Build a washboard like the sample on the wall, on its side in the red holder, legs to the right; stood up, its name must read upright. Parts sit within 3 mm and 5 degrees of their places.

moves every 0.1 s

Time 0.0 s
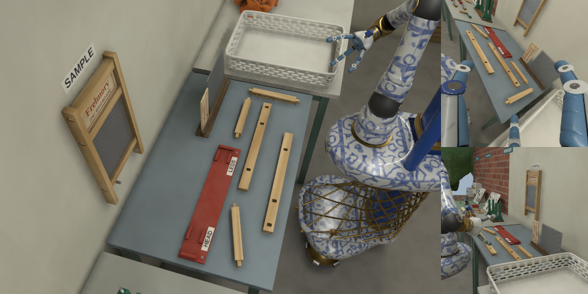C552 R612754551416535457456504590142t500418647i571541647m429541647e659677518

Rt500501500i499499500m501499500
Ri496498501m504498501
Rt500504500i483490505m517490505
Rt500504501i483490505m517490505
Rt500505501i483490504m517490504
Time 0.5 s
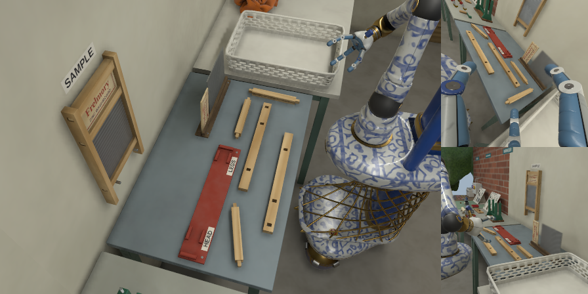C552 R612754551416535457456504590121t500422647i556532651m444532651e658677518

Rt500506501i483490502m517490502
Ri483490501m517490501
Rt500506501i483490500m517490500
Rt500506500i483490498m517490498
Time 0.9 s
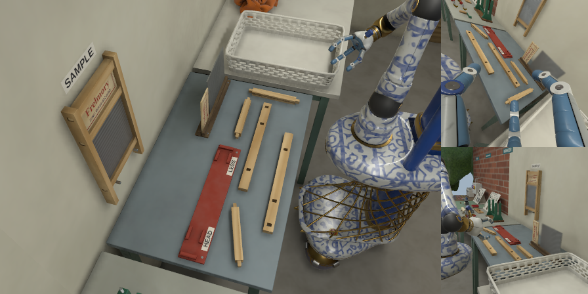C552 R612754551416535457456504590086t500430648i536520653m464520653e658677518

Rt500507500i483490497m517490497
Rt500508499i485491497m515491497
Rt500510499i487493498m513493498
Rt500510498i488493497m512493497
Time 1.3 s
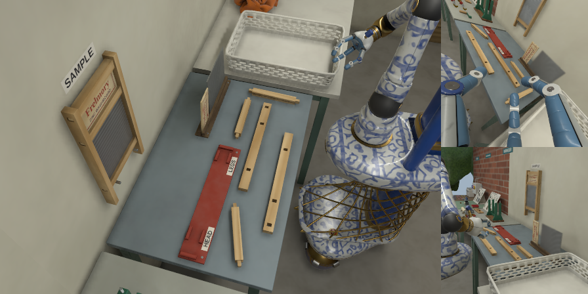C552 R612754551416535457456504590051t500441648i518510649m482510649e658677518

Ri489494497m511494497
R498502498500499500500
R494504494500497499500
R487509487500493498500
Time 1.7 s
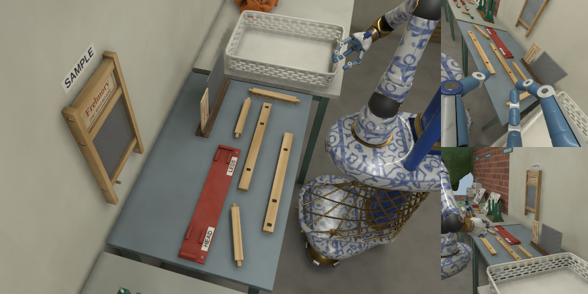C552 R611755549418535455453505588034t500446646i509505647m491505647e658677518

R481514481500490497500
R474518474501487496500
R470521468502485495500
R467523464502484495500
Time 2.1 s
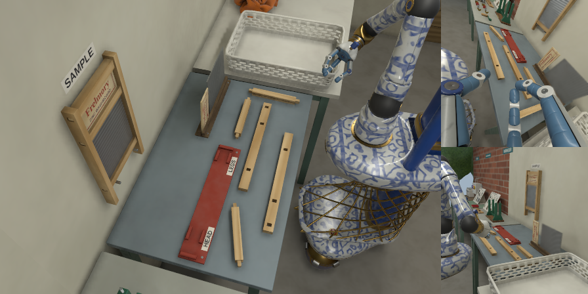C552 R600764537431540440437507577034t500446646i509505647m491505647e655678521

R467523464502484495500
R467523463503484496500
R467522461504485496500
R468522461505486496500e486504512
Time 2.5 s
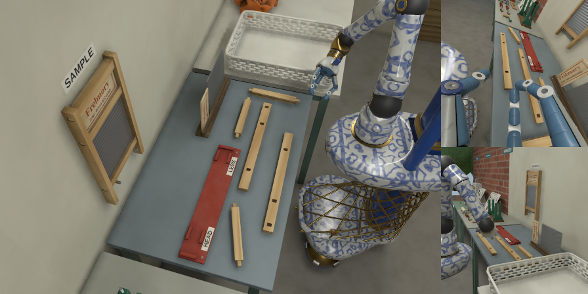C552 R586774521449547428421508561034t500446646i509505647m491505647e649679527

R469521460505487496500
R469521460505488497500
R469521459505489498500
R470520458506490498500
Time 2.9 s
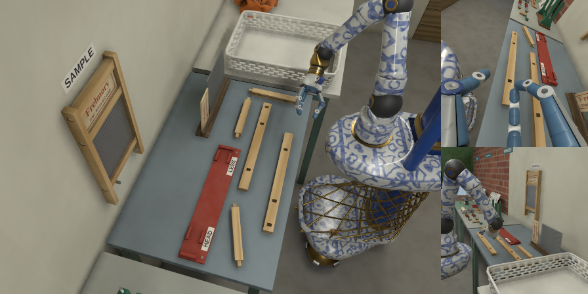C552 R574783504465553423411508546034t500446646i509505647m491505647e641683534

R472519457507491498500
R472519456507492498500
R472520456507492499500
R473519456508493500500
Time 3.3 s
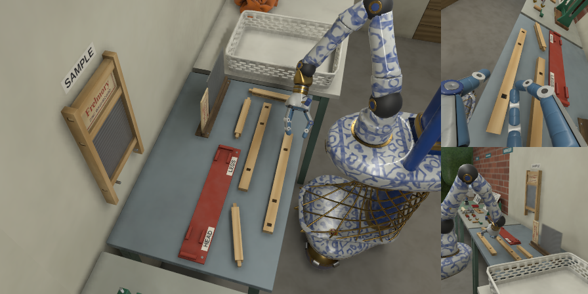C552 R562792486477562425406507534034t500446646i509505647m491505647e627687538

R474518455508495500500
R476518454508496500500
R476518454508497500500
R479516457508498501500
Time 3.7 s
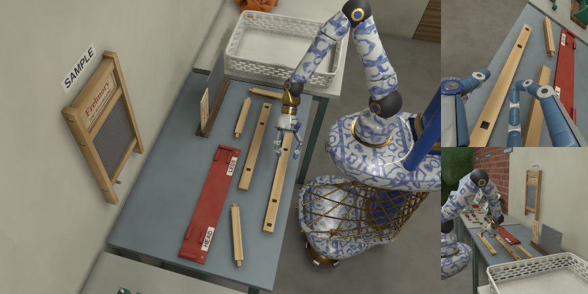C552 R552800467483570431404504528034t500446646i509505647m491505647e610692534

R482514461507499502500
R486510470506500501500
R490507480504501501500
R495504490503501501500
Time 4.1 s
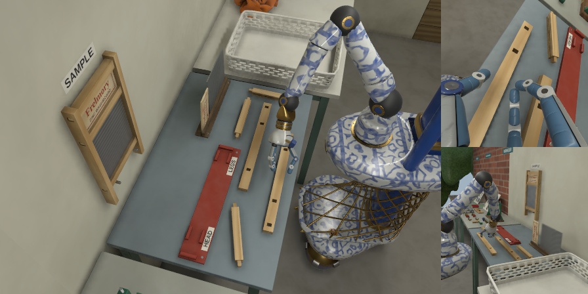C552 R547805456482575436404501527034t500446646i509505647m491505647e599694527

R498501497
hold
hold
hold
R500505500
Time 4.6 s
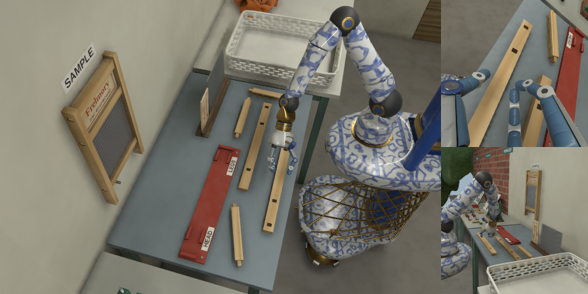C552 R546805456482575437404500527034t500446646i509505647m491505647e599694526

R501511501
R501519502500500499500
R501524502
R500524501
